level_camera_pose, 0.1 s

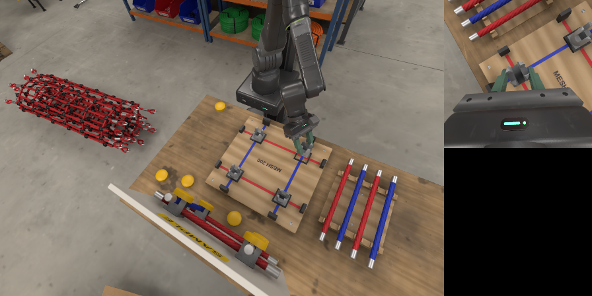R 227 729 412, 28 85 -45, -85 0 -53, 43. Base. Camera 817, -10 85 51, 99 12 0
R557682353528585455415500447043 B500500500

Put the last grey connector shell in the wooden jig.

R558688353530585456418500443025
